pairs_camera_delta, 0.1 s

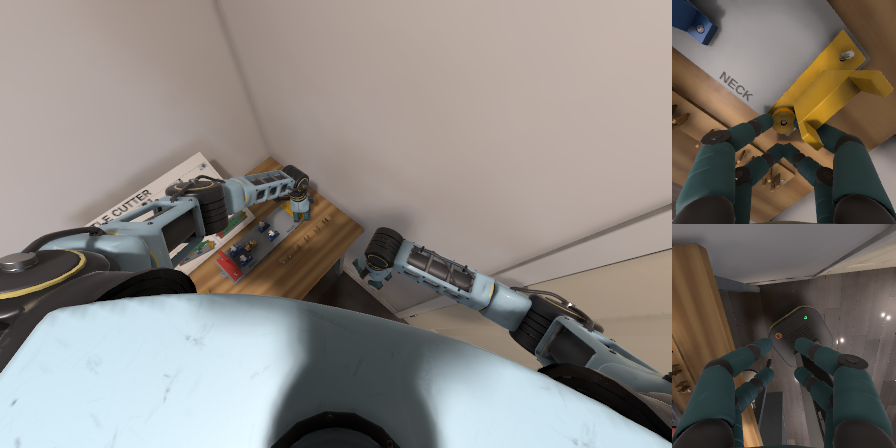R 103 148 678, 0 44 90, 68 66 -32, 22, tips 19 -19 131, 19 19 131, -19 19 131, -19 -19 131. L -126 -37 876, 0 45 89, 0 -89 45, 18, tips 18 17 130, 19 -18 131, -19 -5 130, -19 4 130. Base. Camera 804, 0 -45 -90

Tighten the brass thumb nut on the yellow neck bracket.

R: position x=+0 y=+0 z=+0 index index_x=+0 index_y=+0 index_z=+0 middle middle_x=+0 middle_y=+0 middle_z=+0 ring ring_x=+0 ring_y=+0 ring_z=+0 | L: position x=-2 y=+5 z=-4 rotation rx=+0.4 ry=+8.9 rz=+17.9 grip=-15 thumb thumb_x=+0 thumb_y=-23 thumb_z=-11 index index_x=+0 index_y=+33 index_z=-20 middle middle_x=+0 middle_y=+31 middle_z=-22 ring ring_x=+0 ring_y=-31 ring_z=-23
